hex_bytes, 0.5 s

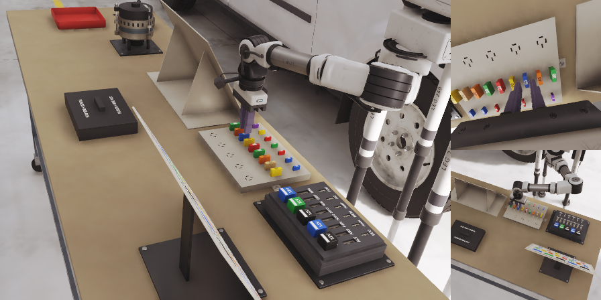R 117 643 1176, 1 100 0, -40 0 92, 18. Base. Camera 687, 5 52 85, 100 -9 0

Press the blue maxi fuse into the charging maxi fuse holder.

8028178B78087FF7DFD64800800800
